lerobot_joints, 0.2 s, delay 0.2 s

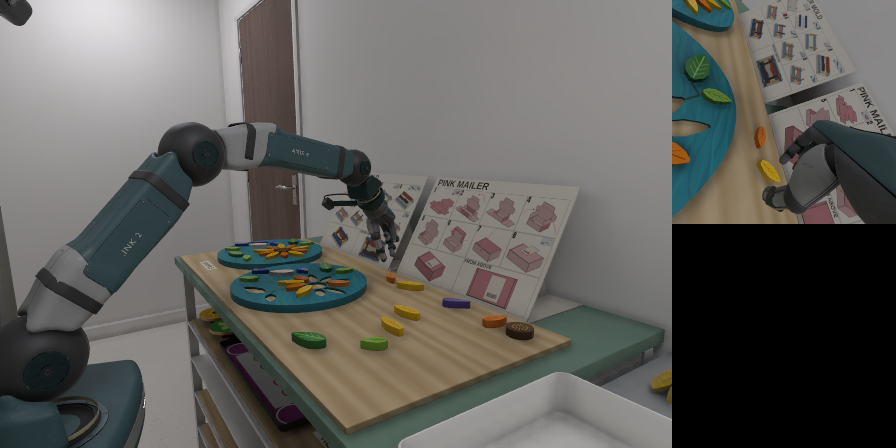R joints -29 36 66 40 -22, 668 345 108, 15 -18 -97, 68 73 -3, 23, tips 15 20 124, 15 72 125, 6 43 74. Torso joints 482. Base. Camera 313 -607 362, 23 96 -17, 97 -24 -3
{"j1.pos": -29.5, "j2.pos": 36.5, "j3.pos": 65.8, "j4.pos": 40.3, "j5.pos": -22.0, "grip.pos": 24, "thumb_x.pos": 15.2, "thumb_y.pos": 20.2, "thumb_z.pos": 124.0, "index_x.pos": 15.2, "index_y.pos": 72.5, "index_z.pos": 125.3, "middle_x.pos": 6.2, "middle_y.pos": 43.3, "middle_z.pos": 73.8, "t1.pos": 481.9, "forward.pos": 0.0, "left.pos": 0.0, "turn_left.pos": 0.0}

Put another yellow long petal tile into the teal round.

{"j1.pos": -28.3, "j2.pos": 48.4, "j3.pos": 53.1, "j4.pos": 38.8, "j5.pos": -28.4, "grip.pos": 25, "thumb_x.pos": 15.1, "thumb_y.pos": 20.3, "thumb_z.pos": 124.3, "index_x.pos": 15.2, "index_y.pos": 74.1, "index_z.pos": 125.0, "middle_x.pos": 6.0, "middle_y.pos": 43.3, "middle_z.pos": 74.3, "t1.pos": 481.9, "forward.pos": 0.0, "left.pos": 0.0, "turn_left.pos": 0.0}
